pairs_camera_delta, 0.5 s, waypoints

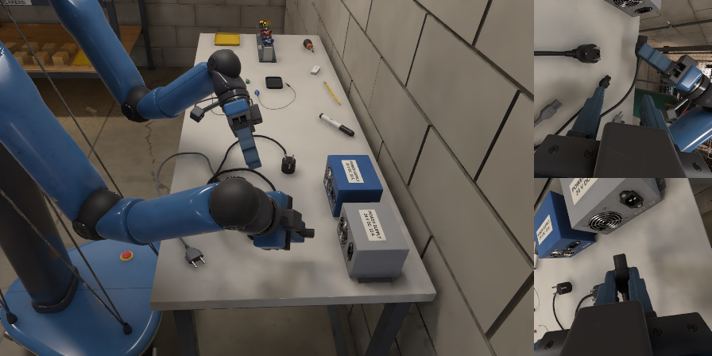R 57 104 766, 47 30 83, -7 95 -30, 19. L -30 -37 839, 29 94 -17, -6 -15 -99, 50. Camera 646, 4 -77 -64

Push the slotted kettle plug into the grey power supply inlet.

R: position x=+24 y=+20 z=+4 rotation rx=-23.8 ry=-4.6 rz=-4.3 grip=-19 | L: position x=-15 y=-47 z=+36 rotation rx=+0.1 ry=+0.1 rz=+0.2
